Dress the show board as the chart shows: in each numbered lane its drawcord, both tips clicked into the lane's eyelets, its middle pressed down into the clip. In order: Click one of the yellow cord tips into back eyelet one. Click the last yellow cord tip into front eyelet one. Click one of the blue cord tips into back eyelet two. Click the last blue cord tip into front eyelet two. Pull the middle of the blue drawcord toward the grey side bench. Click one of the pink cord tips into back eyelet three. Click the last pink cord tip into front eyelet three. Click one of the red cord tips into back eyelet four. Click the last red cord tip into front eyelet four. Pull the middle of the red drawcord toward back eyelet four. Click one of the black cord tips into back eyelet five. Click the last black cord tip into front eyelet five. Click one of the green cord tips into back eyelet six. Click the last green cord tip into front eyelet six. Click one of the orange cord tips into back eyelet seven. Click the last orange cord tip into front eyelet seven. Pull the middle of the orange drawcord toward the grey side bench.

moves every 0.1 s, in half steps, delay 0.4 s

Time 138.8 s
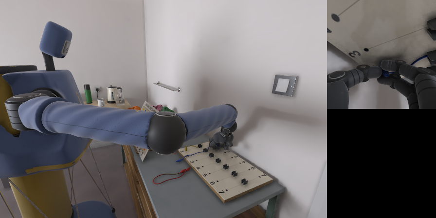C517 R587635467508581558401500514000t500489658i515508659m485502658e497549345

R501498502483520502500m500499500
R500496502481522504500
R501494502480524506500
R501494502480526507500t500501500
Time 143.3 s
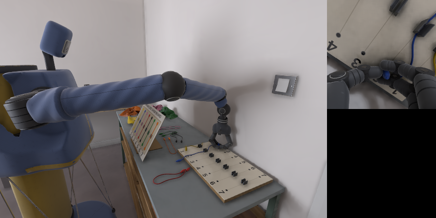C517 R589638467501600501416500554000t500491657i515506659m485501659e503524400

R493474488t500501500
R490474473
R485478457
R482484453
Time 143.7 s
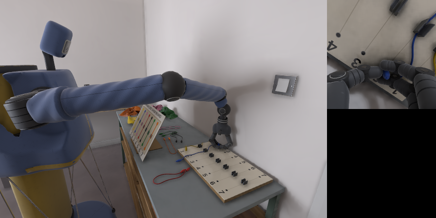C517 R589638467501600501416500554000t500491657i515506659m485501659e503524399

R486488456
R489492467
R492494484
R495496495
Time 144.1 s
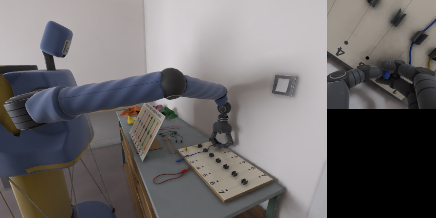C517 R588633462501600501416500554000t500491658i515507660m485501659e503521392

hold
hold
Rt500502502i500499501m500499501
Rt500518507i500500512m500503513
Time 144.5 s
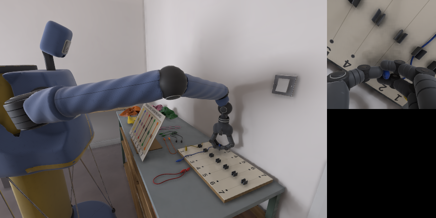C517 R586632454501600502416500554000t500491658i515507660m485501659e502519384

Rt500538508i500501522m500504523
Rt500551498i500501522m500508523
Rt500547486i500499514m500501512
Rt500538479i500493504m500497504
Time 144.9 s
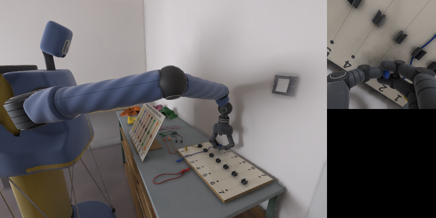C517 R586632454501600501416500554000t500491658i515507660m485502660e502519384

Rt500529481i500490500m500494501
Rt500520488i500490498m500494499
Rt500514491i500480489m500484489
Rt500498497i500481470m500487470
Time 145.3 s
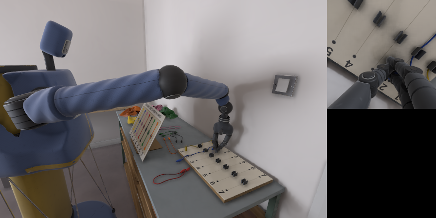C517 R586631454501600502416500554000t500518678i515523689m485520688e502518384

Rt500488500i500486449m500491450
Rt500479501i500491448m500492454
Rt500474508i500491461m500493467
Rt500474514i500492477m500490474
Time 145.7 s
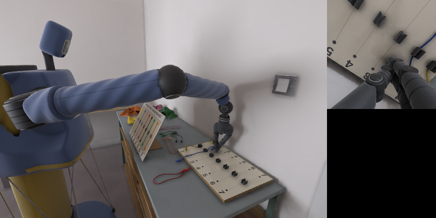C517 R586631454501600502416500554000t500520677i515523689m485521688e502518384

Rt500474518i500492483m500491479
Ri500492484m500491481
Rt500473520i500493485m500492482
Rt500472521i500494485m500493483
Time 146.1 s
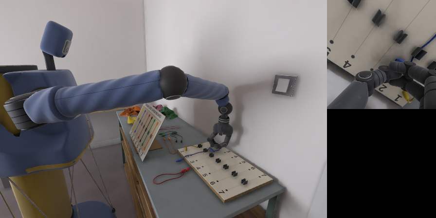C517 R586632454501600501416500554000t500529657i515524654m485524654e502519384

R498488501i500495486m500494483
R498472501500502500500t500471522i500496486m500495484
R493462503500510500500t500470523m500496484e496478509
R489460504500522500500t500469524i500497487m500494484e494470509
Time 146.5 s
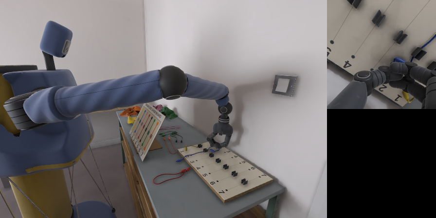C517 R586632454501600501416500554000t500530653i515524650m485525650e502519384

R483464504500536500500t500469524m500497485e496476507
R481470504498548500500t500468525i500498487m500495484e497482505
R478474505498556501500t500467524i500497487m500498485e495482505
R476474507500558502500t500466525i500498488m500495484e497488503
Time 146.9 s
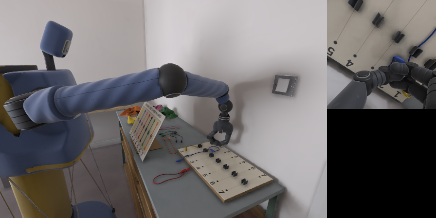C517 R585628454501600501418500557000t500530651i515525649m485526649e502516384

R476474505500556502500t500466524i500497487m500499485e495482503
R479480503500548502500t500466526i500498488m500495484e497486505
R485482505500538502500t500466526i500497488e499496504
R488488505500526500500t500466525i500499488
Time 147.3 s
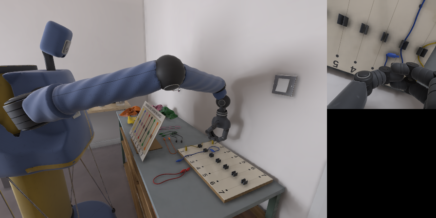C517 R582622455501600500440501580000t500531651i515526648m485527648e500509383

R493490503500516500500t500466526i500497488
Ri500499488
Rt500466525i500497488
Rt500466526i500499488
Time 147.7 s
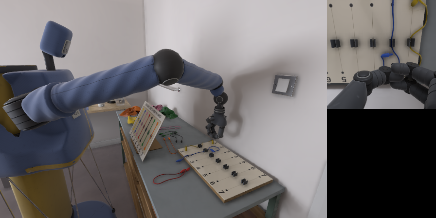C517 R578618455500600500472500596000t500531650i515526648m485527648e499505382

Ri500497488
Rt500474519i500501491m500500494
Rt500454530i500509507m500509510
Rt500417537i500535527m500537527
Rt500393531i500563529m500562529
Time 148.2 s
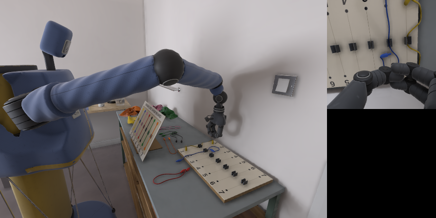C517 R577617455500600500479500598000t500531650i515526648m485527648e499506381

Rt500387519i500569520m500572519
Ri500540502m500542501
Rt500476493i500512499m500513498
Rt500488494i500505499m500501499
Rt500493497i500502499m500499500
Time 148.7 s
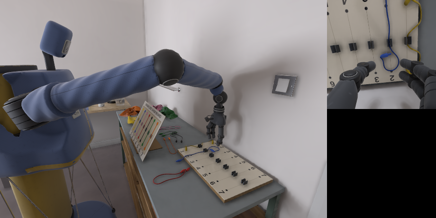C517 R577617455500600500479500598096t500450687i515568680m485569680e499506381

R496490501500502500500t500503499i500493500m500491500
R496476501500506500500t500511500i500487500m500487500e495480513
R496468501500514500500t500511500i500489500m500489500e492470517
R497474503500526500500t500508499i500490500m500489500e495486511
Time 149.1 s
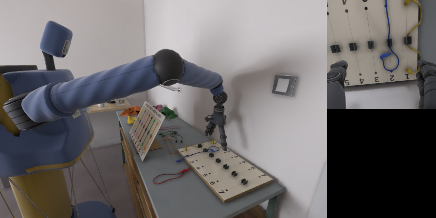C517 R577617455500600500479500598152t500408677i515593678m485593677e499506381

R496490501500534500500t500507500i500489500m500488500
R496504499500538500500t500506500i500489500m500488500
R496510499500544500500t500506500i500489500m500488500e503508505
R496512501500554500500t500507499i500488500m500488500e503506507
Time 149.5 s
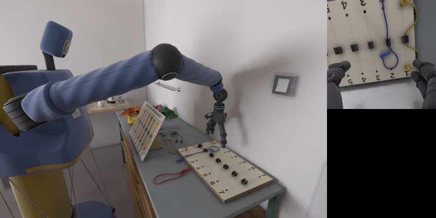C517 R577613455500600500486500599139t500418677i515580678m485580678e497501382

R493510503500558500500t500508499i500488500m500488500e506520499
R492514500500560500500t500508500i500488500m500488500e511532496
R494516499500562500500t500509500i500488500m500488500e505516503
R496516499500560500500t500509500i500488497m500488495e505512505
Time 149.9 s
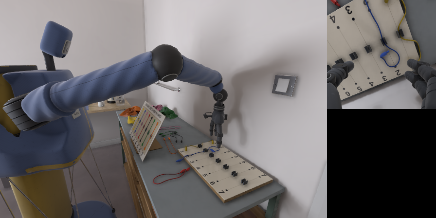C517 R577614455500600500517500599116t500427677i515566678m485565678e497502381

R494512501500554500500t500510500i500488491m500488489e508522502
R494512499500548500500t500510500i500487484m500486483e507526496
R496510499500538500500t500510500i500488486m500489488e506522499
R498504501500526500500t500511493i500489491m500490493e503510505
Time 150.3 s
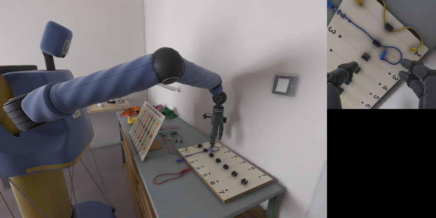C517 R576618455500600500558500581090t500437677i515551678m485549678e498504380

R497500503500514500500t500512488i500490497m500490498
Rt500512484i500494499m500494499
Rt500512488i500495500m500495500
R498498500t500509494i500495500m500496500
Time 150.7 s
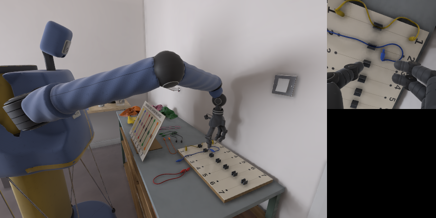C517 R576620455500600500581500559060t500450676i515533662m485532661e499507379

Rt500507498
Rt500505500
Rt500506500
Rt500503500
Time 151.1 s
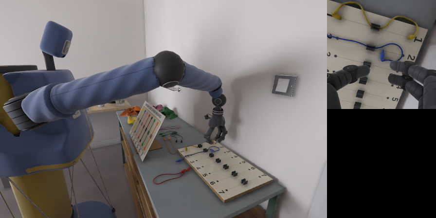C517 R576620455500600500583500556035t500467659i515525660m485524660e499507379

Rt500502500
Ri500499500m500499500
Rt500502499i500498499m500498499
Rt500501500i500499500m500499500
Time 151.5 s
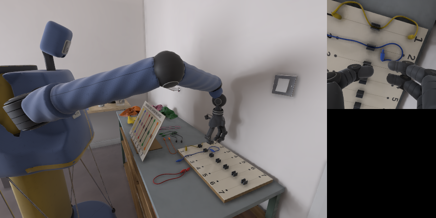C517 R576621455500600500583500556025t500474659i515522660m485522660e499507379

Rt500502500i500501500m500501500
hold
R498498501499502498500
R498510501499506498500
R497524503500512500500
R495544503500520500500
R495554503500522500500e511542505
R497554503500518500500e511542507
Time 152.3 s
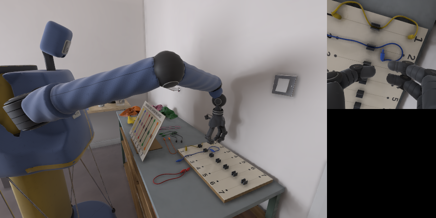C517 R576621455500600500583500555022t500477658i515522660m485522660e499507379

R497546503500512500500e509538506
R497534503e505528503
R498524501
R498510501
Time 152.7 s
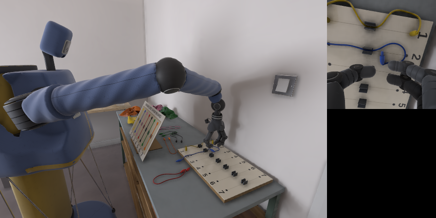C517 R575629455500600500589500545022t500477658i515522660m485522660e501513379

R498502501
hold
hold
hold
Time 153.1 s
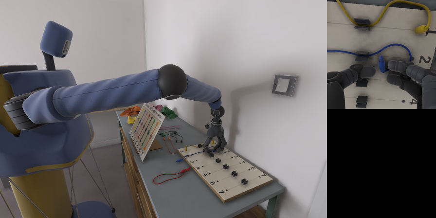C517 R575638455500600500592500540022t500477658i515522660m485522660e502518380

Rt500505500i500495500m500496500
hold
Ri500495500m500496500
Rt500503500i500495500m500495500
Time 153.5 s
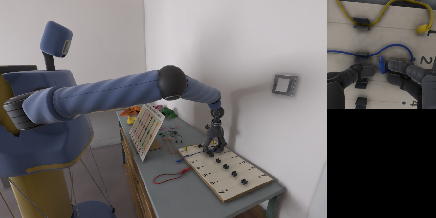C517 R575638455500600500592500540022t500477658i515522660m485522660e502518380

Rt500503500i500495500
Rt500503500i500495500m500495500
Rt500503500i500495500m500495500
Rt500499500i500501500m500495500
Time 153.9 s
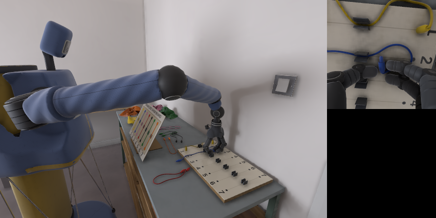C517 R575638455500600500592500540014t500481658i515517660m485518660e502518380

Ri500501500m500495500
Rm500495501
Rm500495500
Rm500495500
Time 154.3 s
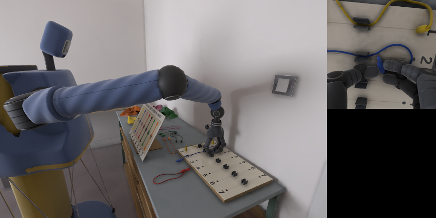C517 R575638455500600500592500540005t500484659i515512660m485513660e502518380

Rt500502499i500499499m500499499
Rt500504499i500497499m500499499
R498494501
R498484501
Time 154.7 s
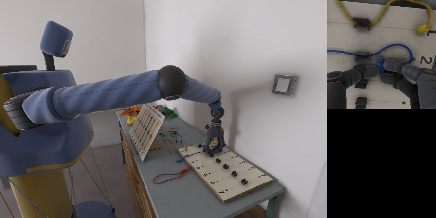C517 R575638455500600500592500540005t500483659i515513660m485507661e502518380

R498474501
R498464501
R498460501
R498462501
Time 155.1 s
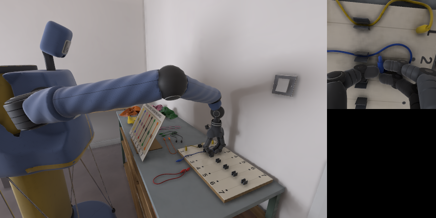C517 R575638455500600500592500540002t500485658i515512660m485506660e502518380

R498470501
hold
hold
R498498501
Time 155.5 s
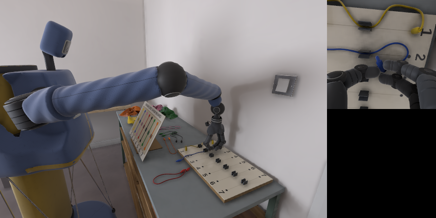C517 R575632455500600500592500540001t500485658i515512660m485505660e501515379

hold
hold
hold
R499496504498492500500
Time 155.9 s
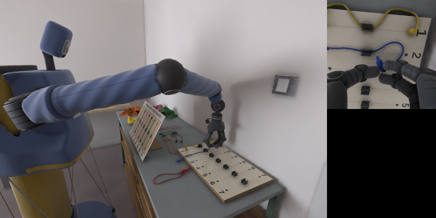C517 R575629455500600500592500540001t500485658i515512660m485505660e501513379

R501494506497482497500
R501492513497470497500e499486529
R501490515495462497500
R502490519493452494500
R503488521492442492500
